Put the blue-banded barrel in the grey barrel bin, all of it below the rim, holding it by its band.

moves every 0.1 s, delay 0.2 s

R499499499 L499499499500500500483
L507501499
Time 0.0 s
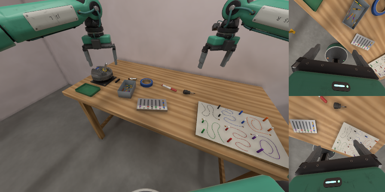C540 R582556369500600500599500515110e635519295 L447556376500600500599500516110e395516301

L519505498500502500466
L533510498500503500500
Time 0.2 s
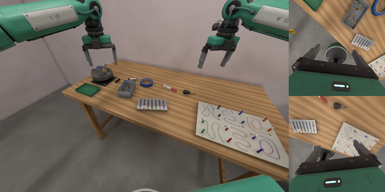C540 R582556369500600500599500515110e635519295 L449556376500600500599500516092e395516301

L543514499500503500484
L550517500500503500500
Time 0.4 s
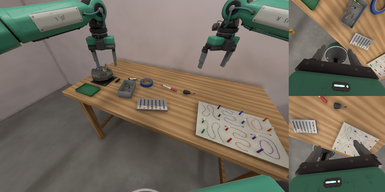C540 R582556369500600500599500515110e635519295 L453557376500600500599501514075e397516302

L551518500500503499483e534506515
L551519499501503499500
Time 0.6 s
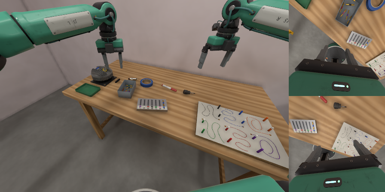C540 R582556369500600500599500515110e635519295 L463561376499600499599501512058e402517305

L549520498501503500483
L549522498500503500500
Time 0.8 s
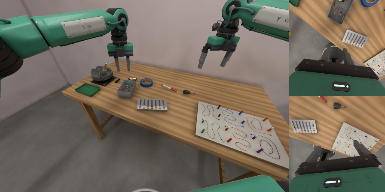C540 R582556369500600500599500515110e635519295 L477566376500600500600500510041e412519309

L549523499500503499500
L548525500500503499500
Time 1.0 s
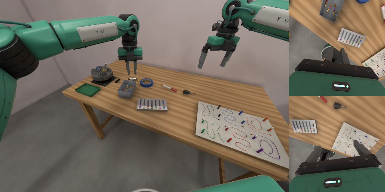C540 R581556369500600500599500515110e635519295 L485570376499600500600501508023e416520311

L546526499501503499500
L545528499501504500500
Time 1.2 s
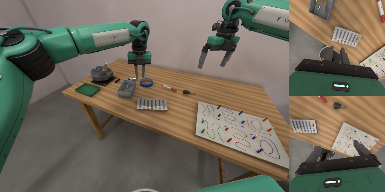C540 R581556369500600500599500515110e634519295 L498576377500600499600500505023e428524315

L544530499501504500500
L542535499500503499500e542522505
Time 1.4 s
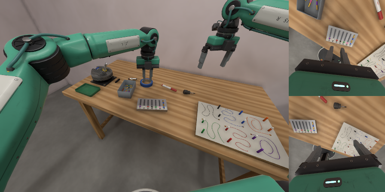C540 R581556369500600500599500515110e634519295 L505581377500600500600500503023e432526316

L538537499500503499500
L533540499501503500500
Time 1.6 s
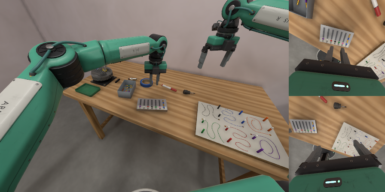C540 R581556369500600500599500515110e634519295 L515588377500600500600500500023e441531317

L529545499501503500500
L521544499
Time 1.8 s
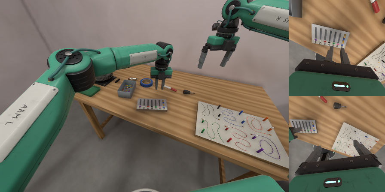C540 R581556369500600500599500515110e634519295 L524599377500600500600500498023e452538318

L513541498500502499500
L507532498
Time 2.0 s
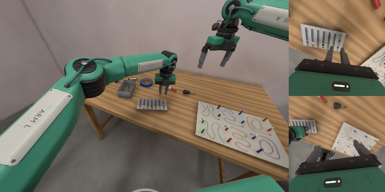C540 R581556369500600500599500515110e634519295 L529608377499600500600501496023e458544318

L502521499
L500510499501500500500
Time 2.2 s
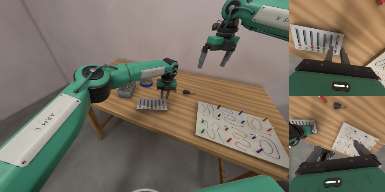C540 R581556369500600500599500515110e634519295 L531615377500600499600500495023e459547319

hold
hold
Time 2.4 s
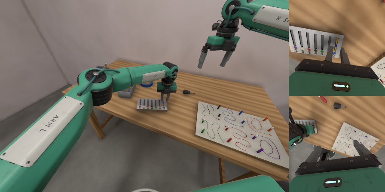C540 R581556369500600500599500515110e634519295 L532619377500600499600500495023e460550319

L499499499
hold
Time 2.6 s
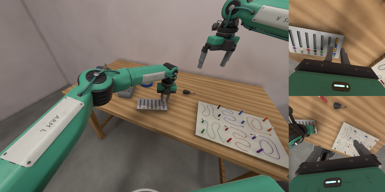C540 R581556369500600500599500515110e634519295 L532619377500600500600500495023e460551319

L499502499
L497506500
L496510501
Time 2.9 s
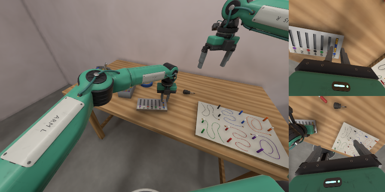C540 R581556369500600500599500515110e634519295 L532619377500600500600500495023e460551319

L497510501
L499508500
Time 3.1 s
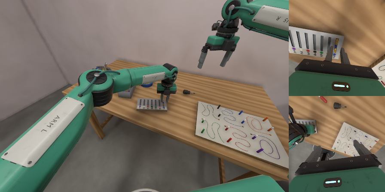C540 R581556369500600500599500515110e634519295 L531621378500600500600500495023e460552319

L499505499
L499502498
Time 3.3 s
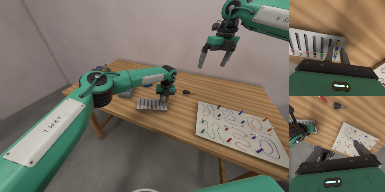C540 R581556369500600500599500515110e634519295 L531623378500600500600500495023e460553319

L499501498
hold
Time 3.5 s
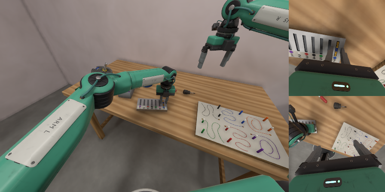C540 R581556369500600500599500515110e634519295 L531625378500600500600500495023e460554319

L499501498500500500476
hold
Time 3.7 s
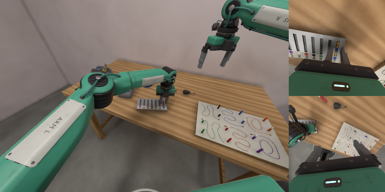C540 R581556369500600500599500515110e634519295 L531625378500600500600500495023e460554319

hold
hold
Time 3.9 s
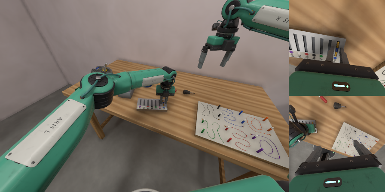C540 R581556369500600500599500515110e634519295 L531625378500600500600500495008e460554319

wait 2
L500493499
L499484499
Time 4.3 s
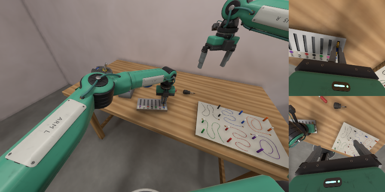C540 R581556369500600500599500515110e634519296 L531625378500600500600500495006e460554319

R499498498 L495477501500494500500
L489474502500488500500
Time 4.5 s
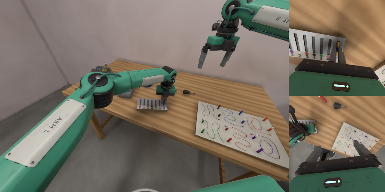C540 R581556369500600500599500515110e634519295 L531623378500600500600500495006e460554319

L480475505500484500500
L473477509500481500500
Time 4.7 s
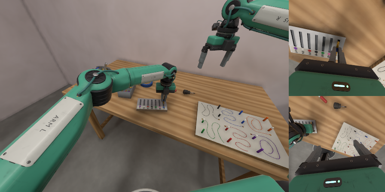C540 R581556369500600500599500515110e634519295 L530618378500600500600500501006e459551319

L469481511500480500500
L466485512500480500500
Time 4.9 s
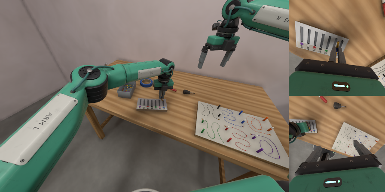C540 R581556369500600500599500515110e634519295 L524612381500600500599500517006e454546320

L465488511500481500500e480491501
L464489512500480500500
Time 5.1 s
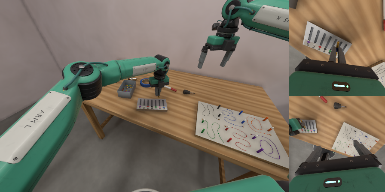C540 R581556369500600500599500515110e634519295 L518610383500600500596500528006e451545320

L464491512500480500500
L465493512500481500500
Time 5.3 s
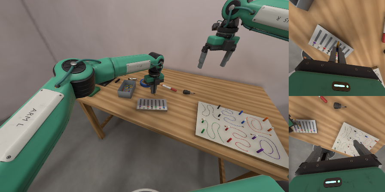C540 R581556369500600500599500515110e634519295 L511607385500600500591500542006e446543320

L464494513500481500500
L463495513500480500500
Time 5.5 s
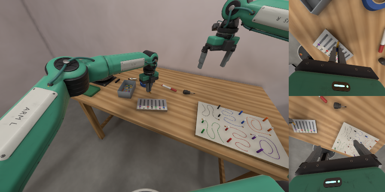C540 R581556369500600500599500515110e634519295 L504606388500600500584500555006e442541320

L464496512500480500500
L464497512500480500500
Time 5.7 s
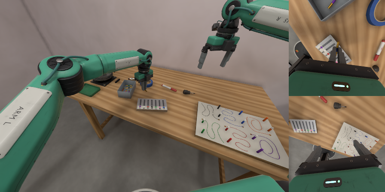C540 R581556369500600500599500515110e635519295 L494605392500600500572500569006e435540320

L463499512500480500500
L464500512501481500500
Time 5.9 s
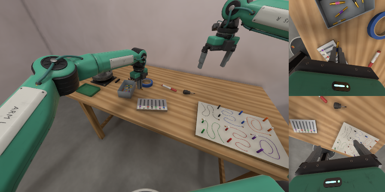C540 R581556369500600500599500515110e635519295 L489604394500600500564500577006e433540320

L463501513501481501500
L464503513500480500500
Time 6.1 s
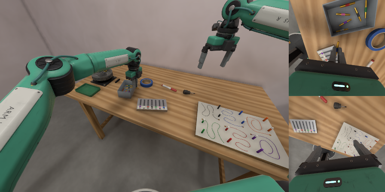C540 R581556369500600500599500515110e635519295 L479605397500600500549500587006e428541320

L467506511500480500500
L471508509500481500500
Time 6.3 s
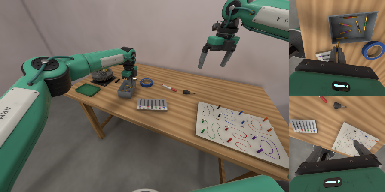C540 R581556369500600500599500515110e635519295 L473605400500600500540500592006e426541320

L480508506500484500500
L490507502500489500500
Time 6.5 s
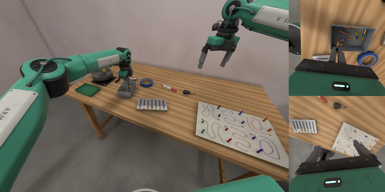C540 R581556369500600500599500515110e635519295 L467607402500600500526500597006e424542319

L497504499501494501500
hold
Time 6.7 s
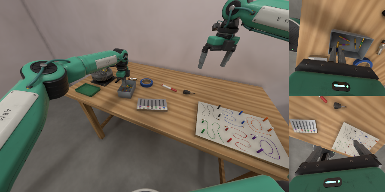C540 R581556369500600500599500515110e635519295 L463608404500600500515500599006e423544320

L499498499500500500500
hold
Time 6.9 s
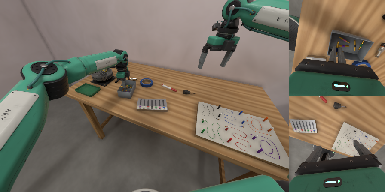C540 R581556369500600500599500515110e635519295 L463609404499600501511499599006e423544320

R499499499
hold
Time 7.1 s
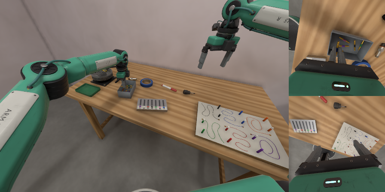C540 R581556369500600500599500515110e635519295 L463609404500600500511500599006e423544320

L499499498
L499503498
L499510497500500499500e503504501
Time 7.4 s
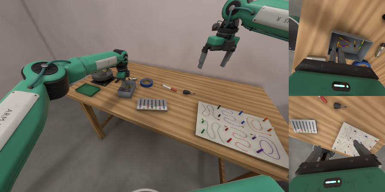C540 R581556369500600500599500515110e635519295 L463609404500600500512500599006e423544320

L500519497e504509502
L500525498
